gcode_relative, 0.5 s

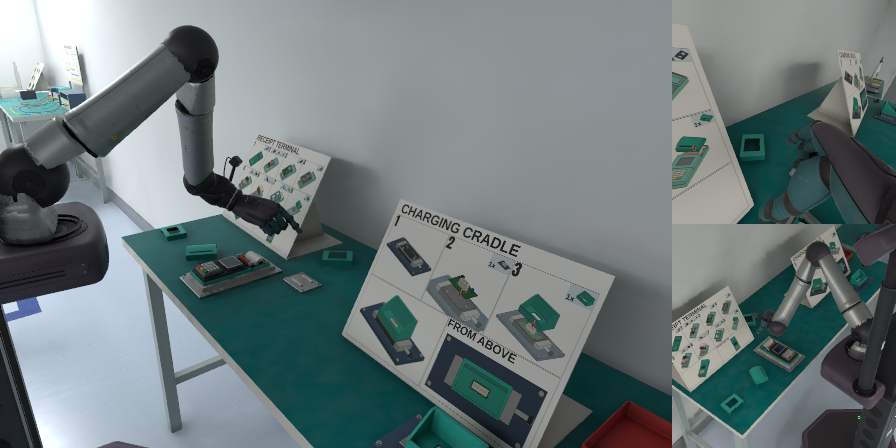R 568 85 107, 54 10 -83, 48 -85 21, 61, tips 15 -5 125, 15 99 125, 6 43 74, -10 41 64, -21 39 59. Base. Camera 93 -976 583, 48 80 -37, 86 -51 0

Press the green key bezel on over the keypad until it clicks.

G91 G1 X104.4 Y-34.2 Z-29.9 A4.7 B5.1 C18.2 S60.9
M100 (ring) 0.7 0.0 1.0
